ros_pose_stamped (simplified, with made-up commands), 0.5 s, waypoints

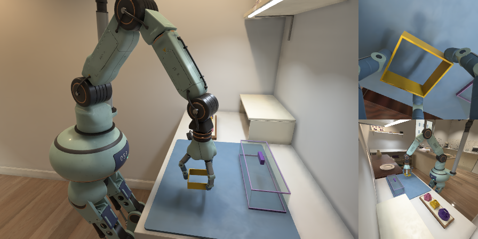R 445 -173 79, 0 0 -100, 100 5 -1, 83, tips 0 -49 146, 44 24 147, -44 24 146. Base. Camera 476 -740 525, -16 91 -38, 99 17 -2
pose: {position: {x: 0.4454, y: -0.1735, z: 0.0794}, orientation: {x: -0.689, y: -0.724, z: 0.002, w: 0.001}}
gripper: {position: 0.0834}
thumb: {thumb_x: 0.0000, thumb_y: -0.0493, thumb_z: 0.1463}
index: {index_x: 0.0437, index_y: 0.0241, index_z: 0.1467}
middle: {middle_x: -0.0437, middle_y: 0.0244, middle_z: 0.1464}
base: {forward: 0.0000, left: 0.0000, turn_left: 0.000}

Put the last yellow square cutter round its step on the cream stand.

pose: {position: {x: 0.4455, y: 0.0164, z: 0.1103}, orientation: {x: -0.696, y: -0.718, z: 0.002, w: 0.005}}
gripper: {position: 0.0685}
thumb: {thumb_x: 0.0000, thumb_y: -0.0431, thumb_z: 0.1456}
index: {index_x: 0.0322, index_y: 0.0188, index_z: 0.1455}
middle: {middle_x: -0.0322, middle_y: 0.0195, middle_z: 0.1448}
base: {forward: -0.0002, left: -0.0001, turn_left: 0.000}
